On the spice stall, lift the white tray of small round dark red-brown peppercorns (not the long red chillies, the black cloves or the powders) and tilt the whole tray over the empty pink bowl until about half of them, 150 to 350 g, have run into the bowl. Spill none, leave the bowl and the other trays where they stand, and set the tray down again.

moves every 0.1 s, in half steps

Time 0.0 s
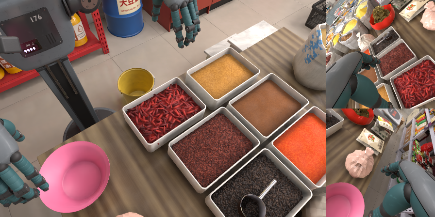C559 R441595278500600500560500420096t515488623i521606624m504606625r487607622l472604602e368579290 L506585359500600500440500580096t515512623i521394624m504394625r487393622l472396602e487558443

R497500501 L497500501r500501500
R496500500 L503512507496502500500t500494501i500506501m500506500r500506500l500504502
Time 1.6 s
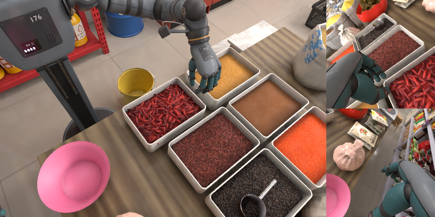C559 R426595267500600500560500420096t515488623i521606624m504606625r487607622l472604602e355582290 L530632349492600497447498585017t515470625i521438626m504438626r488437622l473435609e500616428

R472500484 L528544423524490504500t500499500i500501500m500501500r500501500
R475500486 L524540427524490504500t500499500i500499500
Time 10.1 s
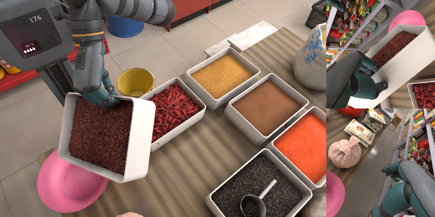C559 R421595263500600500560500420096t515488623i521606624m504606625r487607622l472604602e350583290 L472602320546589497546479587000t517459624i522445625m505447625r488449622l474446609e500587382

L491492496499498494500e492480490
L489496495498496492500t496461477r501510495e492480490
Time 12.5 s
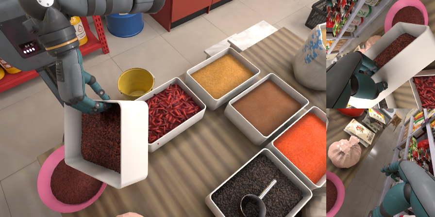C559 R421595263500600500560500420096t515488623i521606624m504606625r487607622l472604602e350583290 L469601317559580509533465588000t516459624i522445625m505447625r488449622l474445609e494573377

L560494525483484522500
L564500527481482521500r502511494l501503498
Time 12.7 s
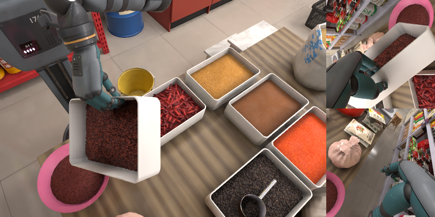C559 R421595263500600500560500420096t515488623i521606624m504606625r487607622l472604602e350583290 L476601319552585508530473591000t516459624i522445625m505447625r488449622l474445609e498576384

L562508526481482521500
L559518524479482522500
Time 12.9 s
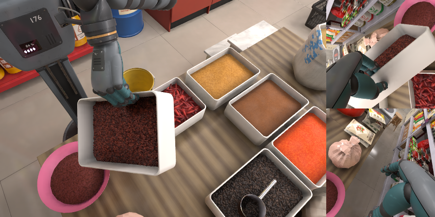C559 R421595263500600500560500420096t515488623i521606624m504606625r487607622l472604602e350583290 L483603322544590506526481595000t516459624i522445625m505447625r488449622l474445608e502580391

L559526524477482521500
L557530523478482519500
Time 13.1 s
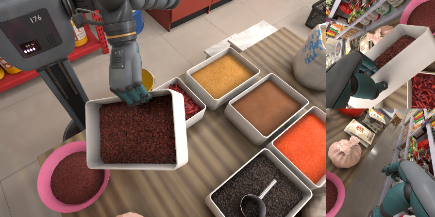C559 R421595263500600500560500420096t515488623i521606624m504606625r487607622l472604602e350583290 L489606324536593502520490597000t516459624i522445625m505447625r488449622l474445608e505585400

L555532522476482518500r501510495l500502499
L552534519474484519500
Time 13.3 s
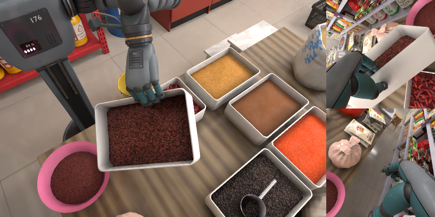C559 R421595263500600500560500420096t515488623i521606624m504606625r487607622l472604602e350583290 L494609325531595499515496599000t516459624i522445625m505447625r488449622l474445608e506590408

L548536517474484519500
L544540517472484518500
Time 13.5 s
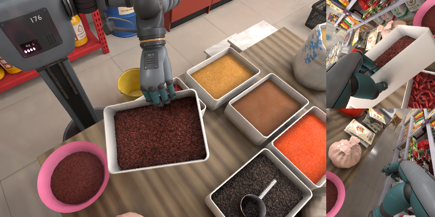C559 R421595263500600500560500420096t515488623i521606624m504606625r487607622l472604602e350583290 L501615327523597490507508599000t516459624i522445625m505447625r488449622l473445608e506594417

L542542516471486515500
L543542514470486514500
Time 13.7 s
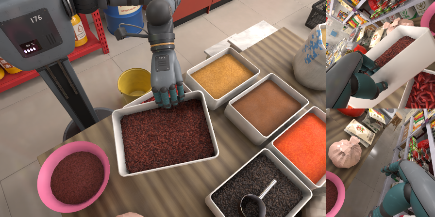C559 R421595263500600500560500420096t515488623i521606624m504606625r487607622l472604602e350583290 L506621329518597483501518598000t516460624i522445625m505447625r488449622l473445608e505597425

L546544511470484514500
L548542510471482512500
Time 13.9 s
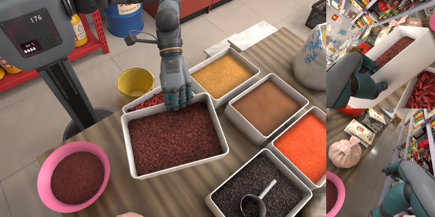C559 R421595263500600500560500420096t515488623i521606624m504606625r487607622l472604602e350583290 L511626330514596474494527596000t516460624i522445625m505448625r488449622l473445608e503598431

L555538512472478510500
L563530510477476506500
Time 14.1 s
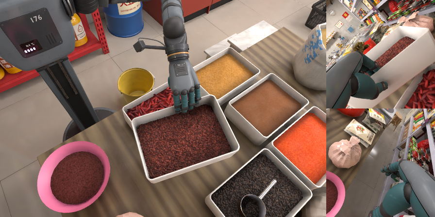C559 R421595263500600500560500420096t515488623i521606624m504606625r487607622l472604602e350583290 L515630330512594469487533594000t516460624i522445625m505448625r488449622l473445608e502599436

L569524511481472504500
L566516509487472501500
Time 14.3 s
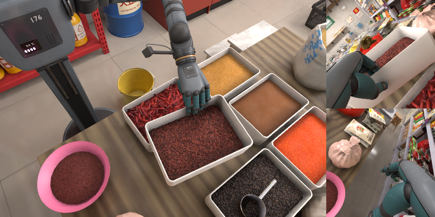C559 R421595263500600500560500420096t515488623i521606624m504606625r487607622l472604602e350583290 L525635331514592463474539588000t516460624i522445625m505448625r488449621l474445608e501599437

L558508509494476498500
L543500504494482498500
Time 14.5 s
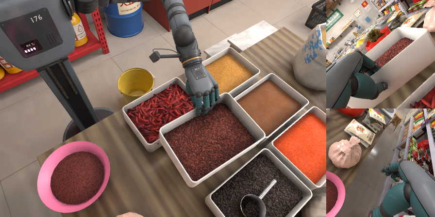C559 R421595263500600500560500420096t515488623i521606624m504606625r487607622l472604602e350583290 L532637333517592464466540585000t516460624i522445625m505448625r488450621l474446608e501600436

L527496503494488498500
L511492502
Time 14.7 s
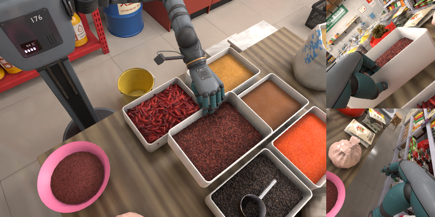C559 R421595263500600500560500420096t515488623i521606624m504606625r487607622l472604602e350583290 L536637333518591464462540583000t516460624i521445625m505448625r488450621l474446608e501601436

hold
L497492501
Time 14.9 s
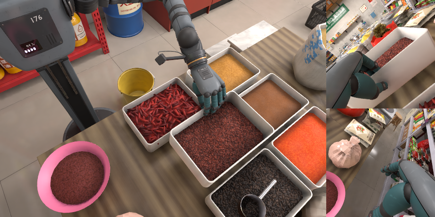C559 R421595263500600500560500420096t515488623i521606624m504606625r487607622l472604602e350583290 L536637333519591464461540583000t516460624i521445625m505448625r488450621l474446608e501601436

hold
L497494501495500497500
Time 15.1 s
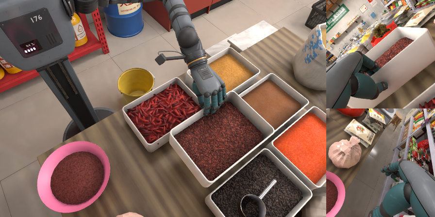C559 R421595263500600500560500420096t515488623i521606624m504606625r487607622l472604602e350583290 L537637333519591464461541583000t516460624i521445625m505448625r488450621l474446608e501601436

Lt497462478i498526486r501510495l501501500
L494500501
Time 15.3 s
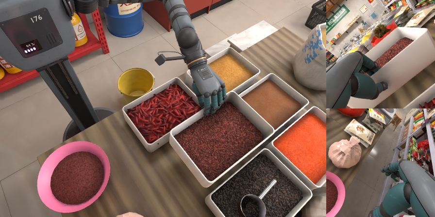C559 R421595263500600500560500420096t515488623i521606624m504606625r487607622l472604602e350583290 L536637333519591464462541583000t516460624i521445625m505448625r487450621l474446608e501601436

L492514502493498500500
L492528502492498502500r503511494e502504494
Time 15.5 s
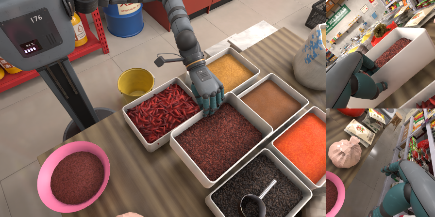C559 R421595263500600500560500420096t515488623i521606624m504606625r487607622l472604602e350583290 L536640333519591462460542582000t515460624i520445625m505448625r486451621l474446608e501601436

L496538502
L500536500497500501500
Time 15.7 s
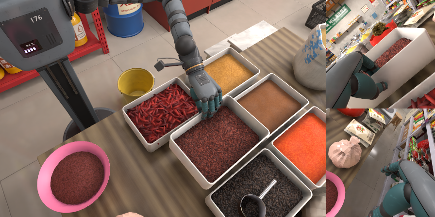C559 R421595263500600500560500420096t515488623i521606624m504606625r487607622l472604602e350583290 L536645333518591462460542582000t515460624i520445625m505448625r487451621l474446608e501602436

L498532499502498504500
L500524500508498505500l499498501
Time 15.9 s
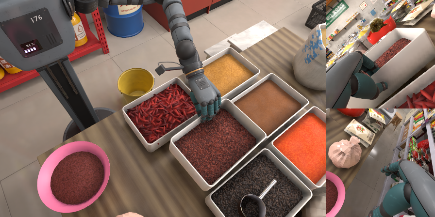C559 R421595263500600500560500420096t515488623i521606624m504606625r487607622l472604602e350583290 L536649333516592465458538582000t515460624i520445625m505448625r487451621l474447608e501603434

L501518498513498509500
L502514497517498514500
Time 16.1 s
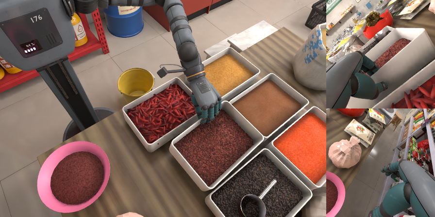C559 R421595264500600500560500420096t515488623i521606624m504606625r487607622l472604602e350583290 L536652332511595472456530585000t515460624i520445625m505448625r487451621l473445609e502604432

L500514496520498518500
L500516496521498519500
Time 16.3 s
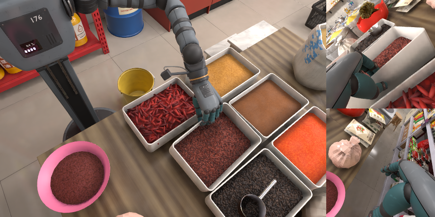C559 R421595264500600500560500420096t515488623i521606624m504606625r487607622l472604602e350583290 L536654332504598481454519586000t515460624i520445625m505448625r487451621l473445609e503604428

L500516496524498518500
L500520496526498519500
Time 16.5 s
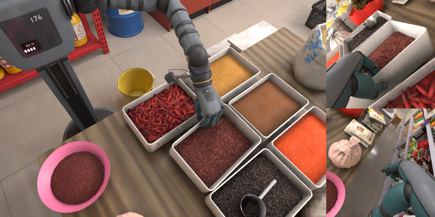C559 R421595264500600500560500420096t515488623i521606624m504606625r487607622l472604602e350583290 L536657332497599490452507588000t515460624i520446625m505449625r488452620l473445609e504605423

L502520497527498520500r502508495l500501500
L501520498524498518500
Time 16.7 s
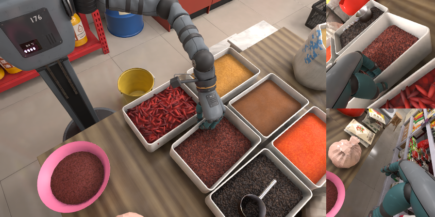C559 R421595263500600500560500420096t515488623i521606624m504606625r487607622l472604602e350583290 L536659332489599501452494587000t515460624i520447625m505449624r488453620l473445609e505605416

L499518497519498515500t498461477i499525486m500507496r501506497
L498514499512500510500
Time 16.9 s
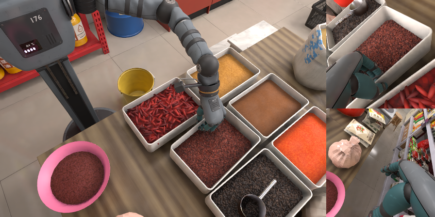C559 R421595263500600500560500420096t515488623i521606624m504606625r487607622l472604602e350583290 L536661332484599506452487587000t515461624i520447624m505449624r488453619l473446609e505606411

hold
hold
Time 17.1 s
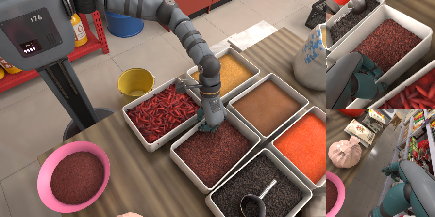C559 R421595264500600500560500420096t515488623i521606624m504606625r487607622l472604602e350583290 L536661332483598507452485587000t515461624i521447624m505449624r488454619l473446609e505606410

L496502502
hold
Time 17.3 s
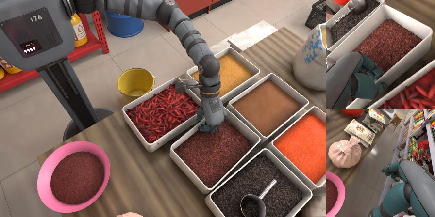C559 R421595264500600500560500420096t515488623i521606624m504606625r487607622l472604602e350583290 L536661332483598507452485586000t515461624i521447624m505450624r488454619l473446609e505606410

L496504502506500502500t497478491i499512495m500503499r501503499
L497504501t500501500i500501500m500501500r500501500
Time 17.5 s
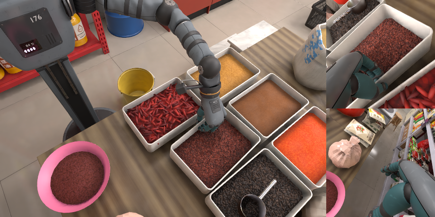C559 R421595263500600500560500420096t515488623i521606624m504606625r487607622l472604602e350583290 L537661331482598509452483586000t515462625i520447624m505449624r488454620l473446609e505606409

L496498502i500499500m500499500r500499500l500499500
L497488505t500501500i501498500m500498500r500498500l500498500
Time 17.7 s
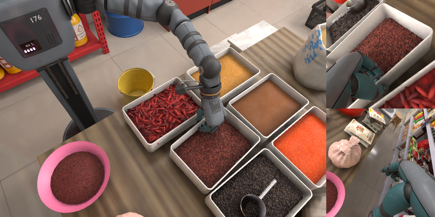C559 R421595263500600500560500420096t515488623i521606624m504606625r487607622l472604602e350583290 L536661332482598510452483586001t515464625i520446625m505449624r488453620l473445609e505606408

L497468505t500500499i500498500m500497500r500497500l500497500
L495446504t500502500i500498500m500497500r500497500l500496500
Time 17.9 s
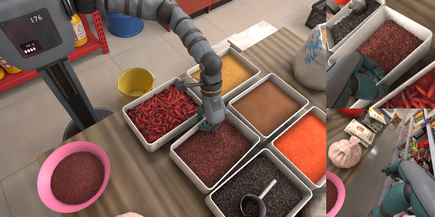C559 R421595263500600500560500420096t515488623i521606624m504606625r487607622l472604602e350583290 L536657332482598510452483586003t516464625i521444625m505447624r488451620l473443609e505605409

L492428509t499507499i500492500m500492500r499488501l500493500
L487416516t500505500i500491500m500493501r500490501l500493500
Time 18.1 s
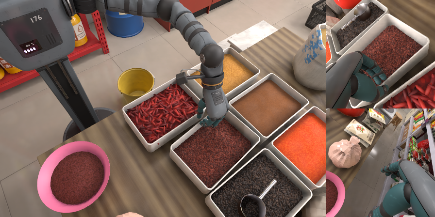C559 R421595263500600500560500420096t515488623i521606624m504606625r487607622l472604602e350583290 L536649333482598510452483586011t515468624i521440625m505442624r487445620l473439609e506602410

L478412526i500492500m500494501r500490501e503464525
L469412540t500506500i500491500m499491501r500489501l499492501
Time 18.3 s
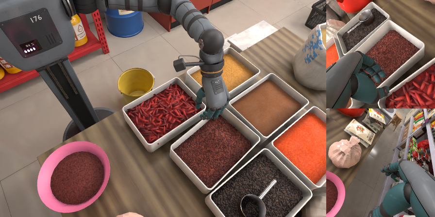C559 R421595263500600500560500420096t515488623i521606624m504606625r487607622l472604602e350583290 L533639336483598510452483586018t515469625i521434625m505439625r487439621l473436609e506598413

L465424546t500511500i500488500m499487500r500486501l500488501
L466444545t500516500i500485500m500484500r500485501l500487500
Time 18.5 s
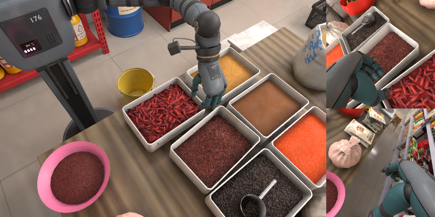C559 R421595264500600500560500420096t515488623i521606624m504606625r487607622l472604602e350583290 L529631341483598510452483586033t515476625i521427625m504430625r487430622l473428610e506595419

L475466531t500517500i500483500m500483500r500487500l500483500
L489486514t500518500i500483500m500482500r500485500l500482499
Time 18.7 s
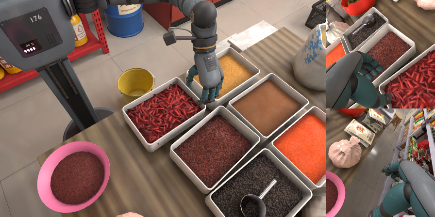C559 R421595264500600500560500420096t515488623i521606624m504606625r487607622l472604602e350583290 L527628344483598509452483586054t515487625i521416625m504419625r487421622l472417610e505594422

Lt500518500i500483500m500482500r500482500l500483497
Lt500518500i500486501m500482500r500482499l500486495
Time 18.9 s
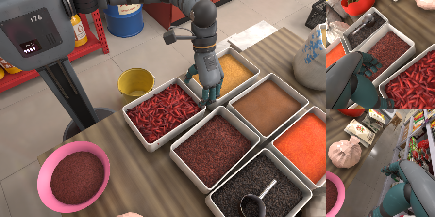C559 R421595263500600500560500420096t515488623i521606624m504606625r487607622l472604602e350583290 L527628344482598510452483586078t515499625i521404625m504407625r487409622l472406607e505594423

Lt500517498i500490500m500484500r500481499l500488494
Li500493499l500492496
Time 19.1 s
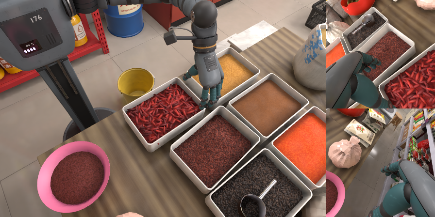C559 R421595263500600500560500420096t515488623i521606624m504606625r487607622l472604602e350583290 L527629344482598510452483586096t515509624i521397625m504397626r487397621l473399604e505594422

Li500496499
Lr500498500
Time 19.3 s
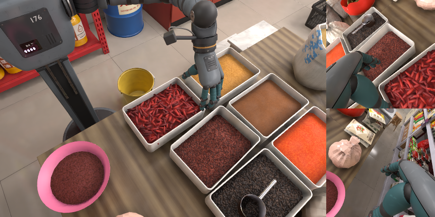C559 R421595263500600500560500420096t515488623i521606624m504606625r487607622l472604602e350583290 L527628344482598510452483586096t515512623i521395624m504394625r487394621l472397603e505594422

Lm500499500
hold
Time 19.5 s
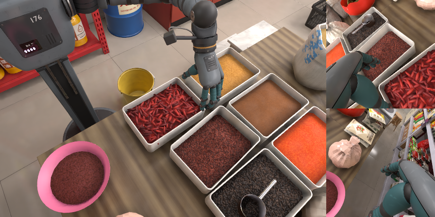C559 R421595263500600500560500420096t515488623i521606624m504606625r487607622l472604602e350583290 L527629344482598510452483586096t515512623i521395624m504394625r487393621l472396602e505594422

hold
hold
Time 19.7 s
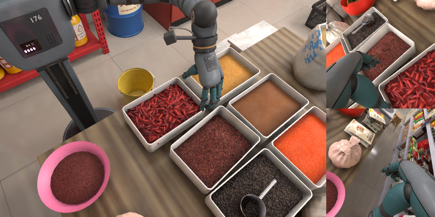C559 R421595263500600500560500420096t515488623i521606624m504606625r487607622l472604602e350583290 L527629344482598510452483586096t515513623i521395624m504394625r487393621l472396602e505594422

hold
hold
